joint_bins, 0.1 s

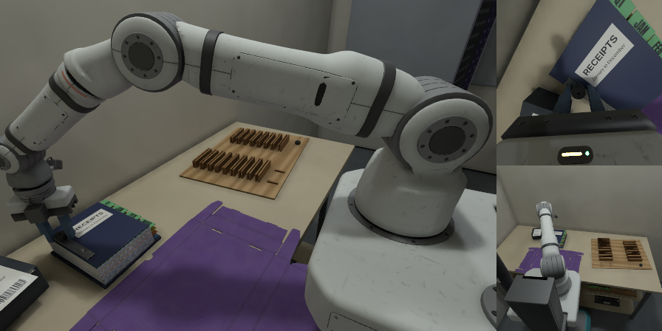R joints -19 70 54 0 55 69, 739 239 88, 1 1 -100, -76 -65 -1, 32. Torso joints 596. Base. Camera 123 434 535, 40 -76 -51, -89 -45 -3

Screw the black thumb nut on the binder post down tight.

128 128 128 128 128 86 73 128 128 128 128
